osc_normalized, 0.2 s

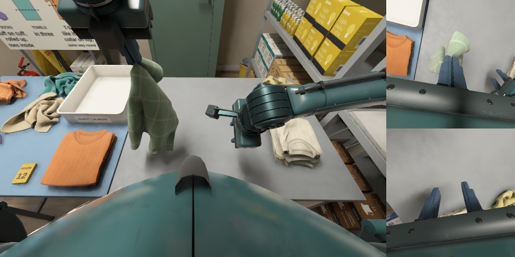R 379 -124 970, 42 1 -91, 91 1 42, 40. L 412 120 1181, 42 1 -91, 0 -100 0, 2. Base. Head 0 53. Camera 104 0 1347, 61 0 -79, 0 -100 0

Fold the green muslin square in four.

[0.000, 0.000, 0.000, 0.000, 0.000, 0.000, 0.28, -0.039, -0.048, -0.068, 0.000, 0.000, 0.000, 1.00, 0.000, 0.000, 0.000, 0.000, 0.000]
